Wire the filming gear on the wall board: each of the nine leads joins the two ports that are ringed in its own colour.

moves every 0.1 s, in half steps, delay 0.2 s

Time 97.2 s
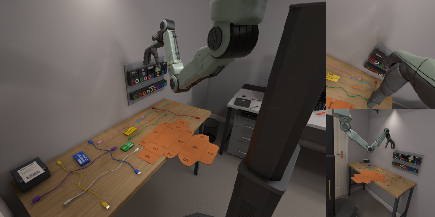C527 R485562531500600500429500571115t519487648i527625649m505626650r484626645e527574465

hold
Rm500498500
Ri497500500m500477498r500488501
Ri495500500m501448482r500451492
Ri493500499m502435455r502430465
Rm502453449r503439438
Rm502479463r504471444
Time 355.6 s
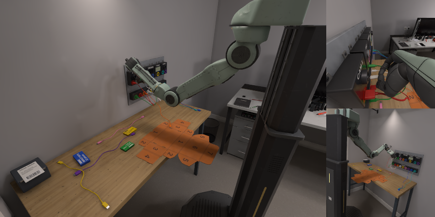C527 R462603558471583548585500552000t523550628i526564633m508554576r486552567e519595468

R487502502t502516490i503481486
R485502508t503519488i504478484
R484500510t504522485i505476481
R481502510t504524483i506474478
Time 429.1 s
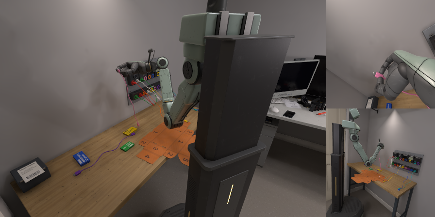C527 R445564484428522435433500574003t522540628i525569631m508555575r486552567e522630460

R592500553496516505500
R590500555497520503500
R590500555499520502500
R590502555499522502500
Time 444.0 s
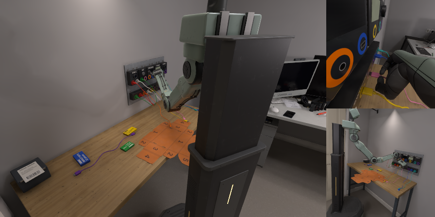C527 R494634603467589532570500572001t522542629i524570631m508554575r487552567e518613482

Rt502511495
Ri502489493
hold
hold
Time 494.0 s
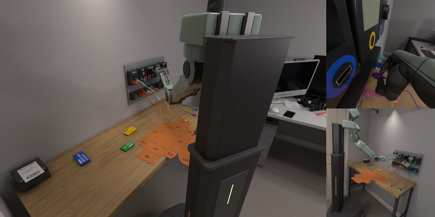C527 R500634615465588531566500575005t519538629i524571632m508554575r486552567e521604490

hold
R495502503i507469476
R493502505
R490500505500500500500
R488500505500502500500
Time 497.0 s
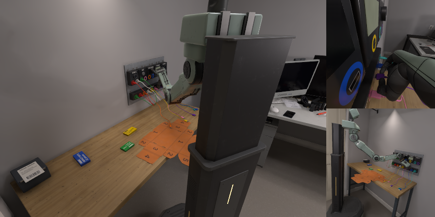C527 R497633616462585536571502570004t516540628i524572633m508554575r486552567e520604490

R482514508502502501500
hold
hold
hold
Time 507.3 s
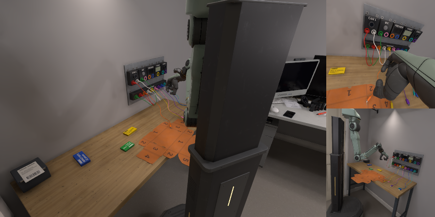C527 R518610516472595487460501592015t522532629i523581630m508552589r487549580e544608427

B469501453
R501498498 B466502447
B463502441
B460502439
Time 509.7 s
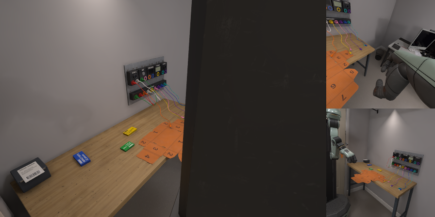C527 R615609443471595511535500594015t522532629i523581630m508552589r487549580e575608364

B533499442
B535498438
B537498433
B538497432
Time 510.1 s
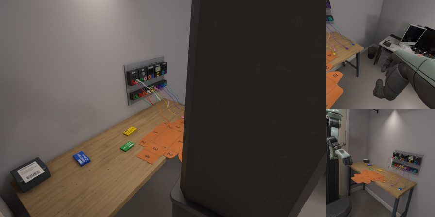C527 R638609444473595515549500587015t522532629i523581630m508552589r487549580e587608372

B539497431
B539497433
B539497436
B537497438
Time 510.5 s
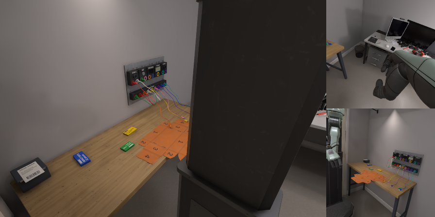C527 R668609439476595520565500576015t522532629i523581630m508552589r487549580e603608379

B534498443
B531498449
B528498454
B524498461
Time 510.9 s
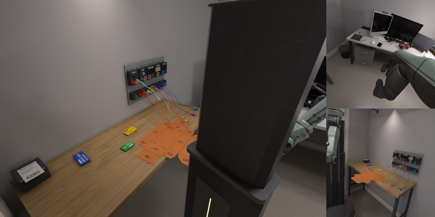C527 R693610430480595524578500563015t522532629i523581630m508552589r487549580e618608382

B519499470
R497500500 B515499478
B510499485
R496498502 B504499493
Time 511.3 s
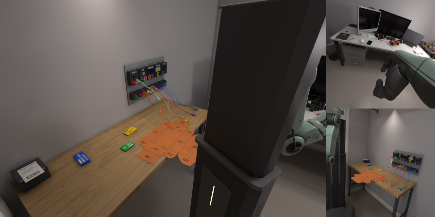C527 R708610421483595526585500553015t522532629i523581630m508552589r487549580e626608383

B502499501
B504499507
R500500500 B508499512
B511499518
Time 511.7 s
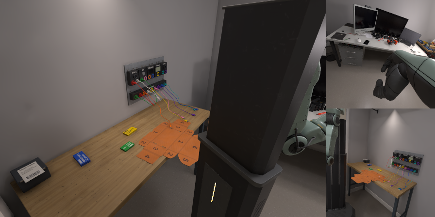C527 R710609420484595526586500552015t522532629i523581630m508552589r487549580e628608384

B515499525
B519500530
R500500503 B522500536
R500500503 B524500540
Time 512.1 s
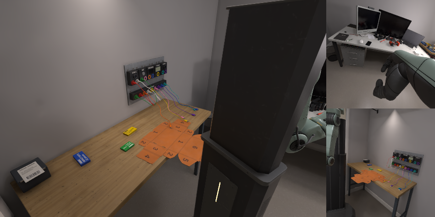C527 R712609430483595526583500556015t522532629i523581630m508552589r487549580e633608389

B528501545
B531501551
R500502503 B533501554
B536502558
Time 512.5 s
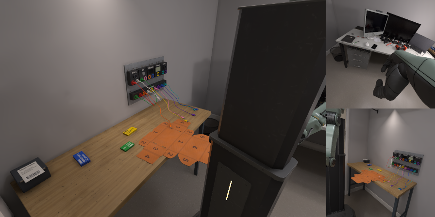C527 R715609450480595523575500566015t522532629i523581630m508552589r487549580e641608401

R499500502 B538502562
B540502564
B542503566
B544503569
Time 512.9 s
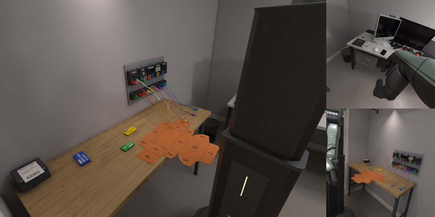C527 R714610478476595519563500577015t522532629i523581630m508552589r487549580e649608418

B544503569
B545504571
B546504572
B547504569
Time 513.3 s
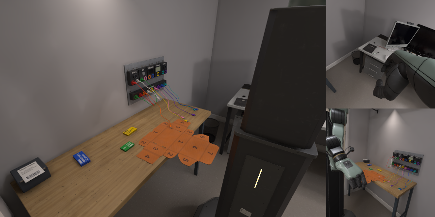C527 R706610512472595514546500589015t522532629i523581630m508552589r487549580e655608441

B547504569
R499500502 B546504568
B545504566
B545504565
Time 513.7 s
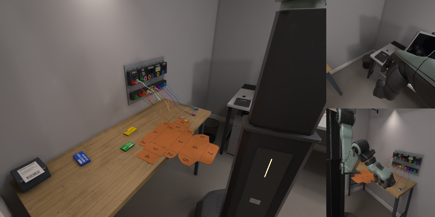C527 R690610546470595508525500597015t522532629i523581630m508552589r487549580e656608465

B544504563
B542503560
B541503558
B539503557
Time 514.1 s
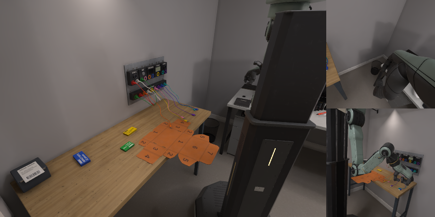C527 R668610574469595501505500600015t522532629i523581630m508552589r487549580e652608487

B537503554
B535503550
B532503546
R501498498 B529502541
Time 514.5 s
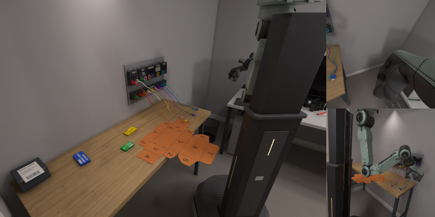C527 R646610594470595496487500599015t522532629i523581630m508552589r487549580e646608506

B527502536
B524502532
B520502527
R501500498 B517501522
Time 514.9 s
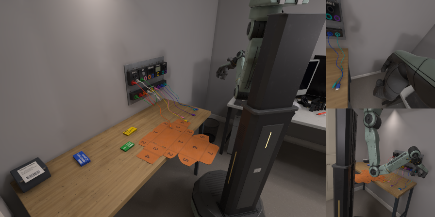C527 R626609607470595492474500596015t522532629i523581630m508552589r487549580e639608518

B513501518
B510501513
B506501510
B503501505
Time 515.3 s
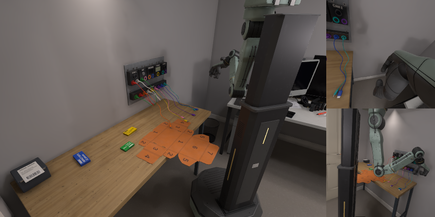C527 R616610613471595490467500595015t522532629i523581630m508552589r487549580e635608524

hold
hold
hold
R502500501
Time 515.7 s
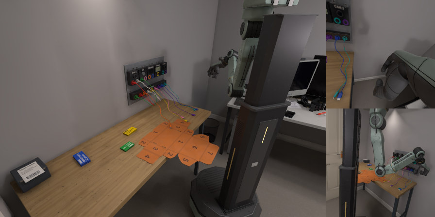C527 R615609613471595489467500594015t522532629i523581630m508552589r487549580e635608525

hold
hold
hold
R490510496500488500500t500499500 B500500500
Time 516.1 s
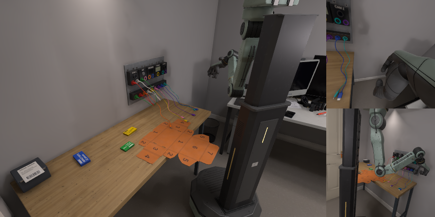C527 R615609613471595489466500594015t522532629i523581630m508552589r487549580e634608525

R478524494500476500500t500502500i500498500
R467538492501462498500t501503499i501495499m500500499r500500499
R458548490501452498500t501500500i500499500m500501500r499500500
R452554488501446498500t500501499i500498499
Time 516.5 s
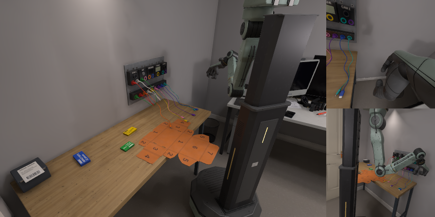C527 R612613612473595486455500589014t522533629i523580630m508552589r487549580e634608526

R452554488501446498500t500500501i500501501m500500501r500500501
R452554488500446500500
R451554486502444501500
R451558484503444500500
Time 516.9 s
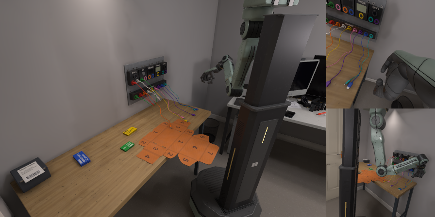C527 R601625609482596477423501563013t523534629i523579630m508552589r486549580e632607530

R448560481503446500500
R446566474503448500500
R447572467506450500500
R448576463506454500500
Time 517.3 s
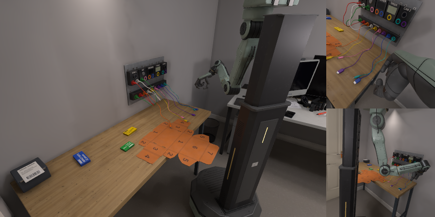C527 R591639605493596473403500525013t523534629i523579631m508552590r487549580e629606535

R448576460504458501500
R451574462504460501500
R459568467504460501500
R475552481503462503500
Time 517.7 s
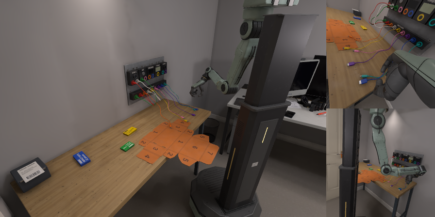C527 R579656597503597476401500490013t523534629i523579631m508552590r487549580e624605535

R489538491502464501500
R497528497500466500500
R498526499498468499500
R497522500498472499500
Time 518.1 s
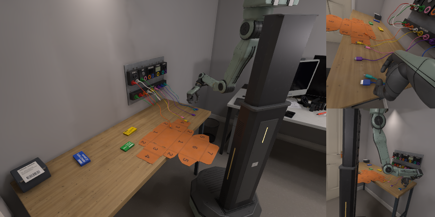C527 R575667593509597479408500461013t523534629i523579631m508552590r487549580e620603541

R497518500500476500500
R500510500500486500500
hold
hold
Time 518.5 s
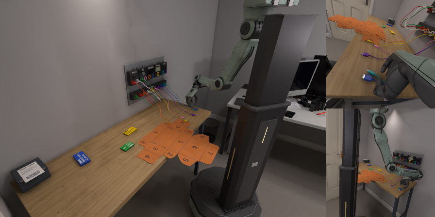C527 R574672593514597480418500443013t523534629i523579631m508552590r487549580e616600546

hold
R513504485500494500500
R529508470500486500500
R540510458500482500500
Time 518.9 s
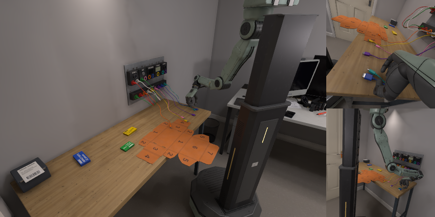C527 R575672592514597481418500442013t523534629i523579631m508552590r487549580e617601545

R544512456500482500500
R536522465500486500500
R520528480
R501522498498496499500
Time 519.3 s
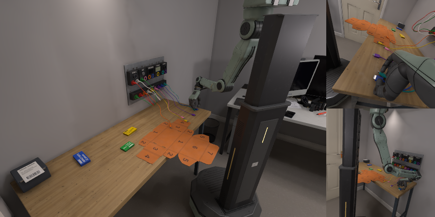C527 R584674584516597483426500432013t523534629i523579631m508552590r487549580e620604537

R487512512498498499500
R480504520
R479502521
R483506517
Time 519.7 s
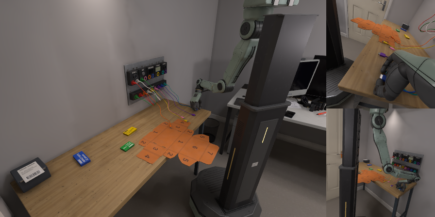C527 R583679584517597483428500430013t523534629i524579631m508552590r487549580e619603541

R488510514t499500500
R493510508i499500500
hold
Rt497498501
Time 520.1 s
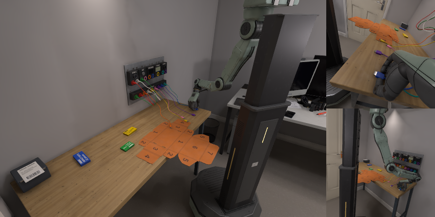C527 R580679587517597483428500430011t524535628i524578630m508552590r487549580e617601545

Ri499501501
hold
Rt498500501i500500501
Rt498503501i500496501
hold
Rt499504501
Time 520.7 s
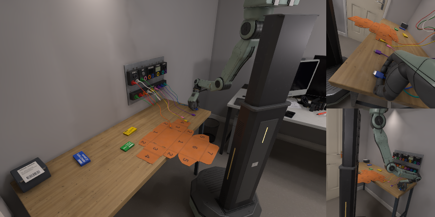C527 R580679587517597483428500431011t524535628i523578630m508552590r487549580e617601545

Ri500496501
Rt499498500i500500501
Rt500509496i502490495m500500498r500500498
Rt501520490i504480489m500500496r500500496
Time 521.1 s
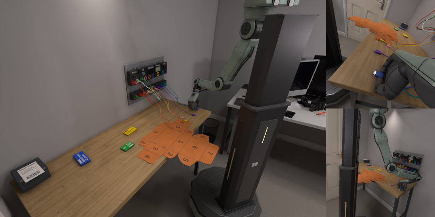C527 R580679588517597483428500431006t523538628i524574630m508552590r487549580e617601545

Rt503528484i506474483
Rt503527485m500500496r500500496
Rt503528484i505473483m500500496r500500497
Rr500500497
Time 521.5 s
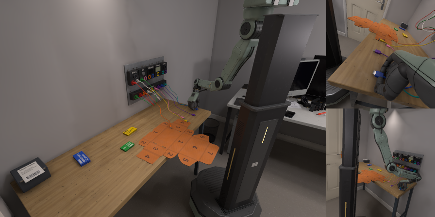C527 R580679588517597483428500430005t523539627i524573630m508552585r487549576e617601545

Rm501500496r500500497
R501506498500502500500
R499500502500512500500i506473482m500500496r500501497
R495490506500524500500
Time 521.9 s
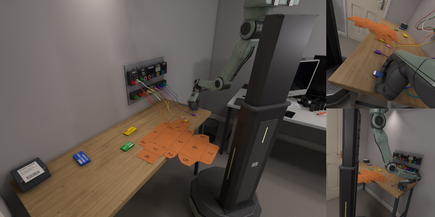C527 R580679588516597483428500431004t524539628i524573630m508552581r487549572e617601545

R494478510500534500500m500501497r500501497
R492472509500538500500t502525485i505476484m500501497r500501497
R485466505498542499500t501521488i504479487m500501497r500501497
R476460503498548499500t501520489i504480488m500501498r500501498
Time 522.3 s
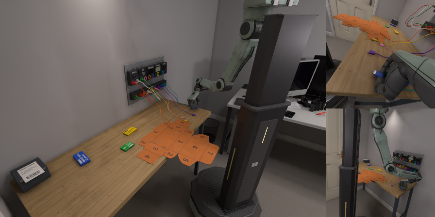C527 R578675589512597479414500449004t524539628i524573630m508553577r487550569e620603541

R467452498498552499500t501522487i504478486r500502499
R458446490498556499500t503525485i504475483
R454444486499558502500t503528483i505473481
R454444486499558502500m500500501
